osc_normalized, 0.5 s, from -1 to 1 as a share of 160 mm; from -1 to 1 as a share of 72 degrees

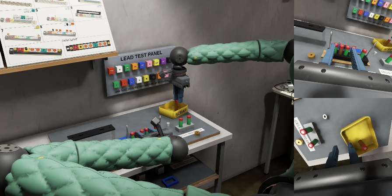R 816 -289 117, 1 1 -100, 98 -18 0, 26. L 690 23 106, 97 -18 -17, -18 -98 0, 41. Camera -70 626 656, 72 -58 -39, -64 -77 -3

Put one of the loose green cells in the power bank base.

[-0.474, 0.380, -0.078, -0.002, 0.000, 0.000, 0.43, 0.000, -0.001, 0.000, 0.000, 0.000, 0.000, 0.25]
